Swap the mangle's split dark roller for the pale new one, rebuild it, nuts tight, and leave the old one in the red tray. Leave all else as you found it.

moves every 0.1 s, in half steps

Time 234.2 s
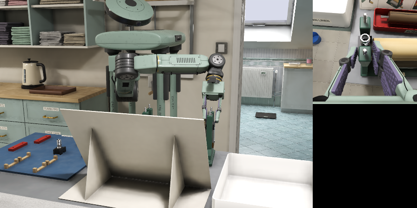C513 R551583568485574435403500524031e470538605

R499500497
hold
hold
R500492500
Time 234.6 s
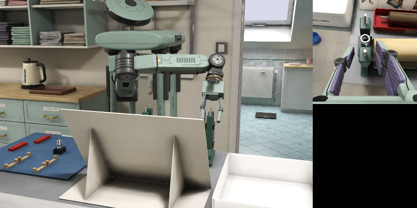C513 R551583568485574435403500524044e470538605

R500476500
R500456500
R499438502
R485426502500500500503
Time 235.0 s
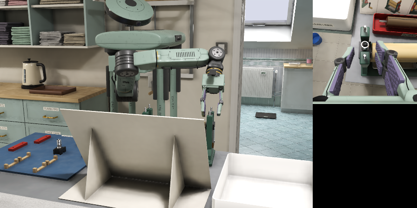C513 R550574568484574435403500524044e470535607

R462420505500500500503e472482509
R428438508e440500499
R401472511e408504501
R383492512e390504509
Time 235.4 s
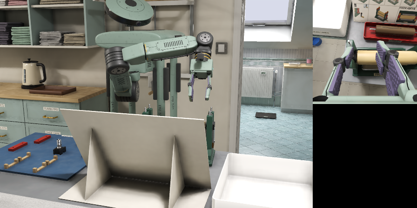C513 R536561569485574435403501523047e456533608

R380498515e386506516
R381500516
R380502515e385504541
R380502515
